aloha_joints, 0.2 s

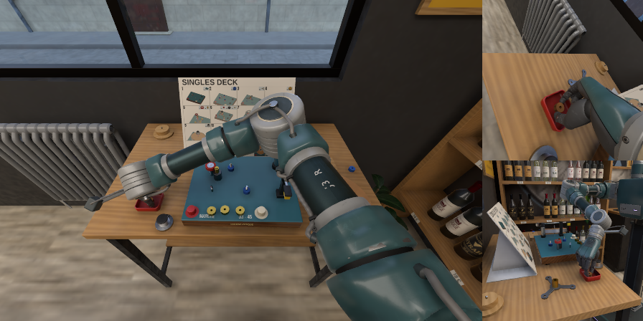R joints 93 4 -111 91 -128 59 -96, 537 174 819, 0 -1 -100, 94 35 0, 12, tips 15 29 125, 15 65 125, 7 45 62, -10 43 56, -22 42 51. Torso joints 622. Base. Camera 132 -22 1345, 68 -18 -71, -26 -97 0
[1.619, 0.073, -1.946, 1.590, -2.227, 1.027, -1.683, 0.12, 0.015, 0.029, 0.125, 0.015, 0.065, 0.125, 0.007, 0.045, 0.062, -0.010, 0.043, 0.056, -0.022, 0.042, 0.051, 0.622, 0.000, 0.000, 0.000]

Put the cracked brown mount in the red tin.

[1.619, 0.073, -1.946, 1.590, -2.227, 1.027, -1.683, 0.15, 0.015, 0.027, 0.125, 0.015, 0.066, 0.125, 0.007, 0.046, 0.062, -0.010, 0.043, 0.056, -0.022, 0.042, 0.051, 0.622, 0.000, 0.000, 0.000]
